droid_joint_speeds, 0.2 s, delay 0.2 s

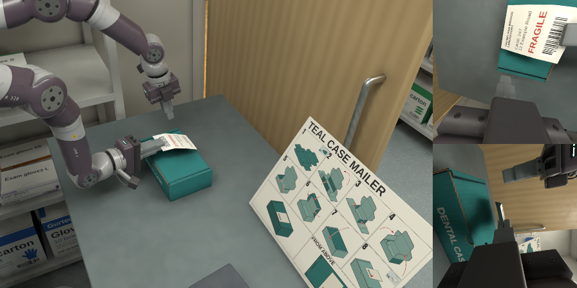R joints -30 42 70 63 18 -80 -91, 539 7 123, 97 21 -10, 10 2 99, 0. L joints -8 56 8 67 0 38 -79, 611 111 139, 17 -3 -98, -98 -5 -17, 0. Torso joints 824. Base. Camera 266 -808 846, 38 67 -64, 89 -46 4

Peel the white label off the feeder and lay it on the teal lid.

[0.00, 0.00, 0.00, 0.00, 0.00, 0.00, 0.00, 1.00, 0.00, 0.00, 0.00, 0.00, 0.00, 0.00, 0.00, 1.00, 0.000, 0.000, 0.000, 0.00]
